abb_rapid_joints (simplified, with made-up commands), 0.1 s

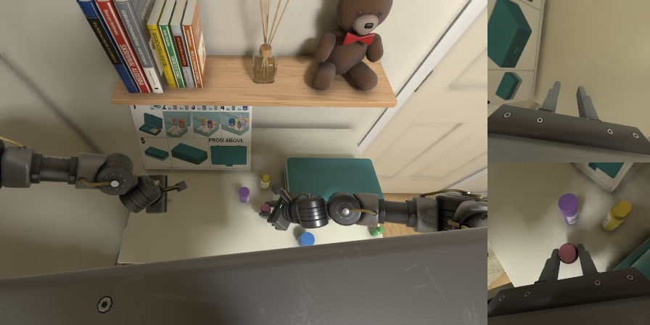R joints 25 40 -82 109 -13 -41 48, 355 -107 861, 34 46 -82, 81 -59 0, 34. L joints 65 35 -117 108 -39 -50 53, 436 221 886, 37 -4 -93, -93 7 -37, 32. Torso joints 940. Base. Head -6 60. Camera 116 -6 1619, 49 -5 -87, -10 -99 0
T_ROB_R: MoveAbsJ [24.8,40.0,-82.0,109.1,-12.6,-41.1,48.3], v10, fine, tool0;
T_ROB_R: g_MoveTo 33.5;
T_ROB_L: MoveAbsJ [64.7,35.1,-117.3,108.2,-38.7,-50.3,53.1], v10, fine, tool0;
T_ROB_L: g_MoveTo 32.3;
Set_torso [940.3];
Set_base [0.0,0.0,0.0];
Set_head [-5.8,60.3];

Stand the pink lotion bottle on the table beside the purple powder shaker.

T_ROB_R: MoveAbsJ [24.4,39.6,-82.1,107.9,-11.8,-40.4,47.5], v50, fine, tool0;
T_ROB_R: g_MoveTo 27.8;
Set_base [0.1,0.0,0.0];
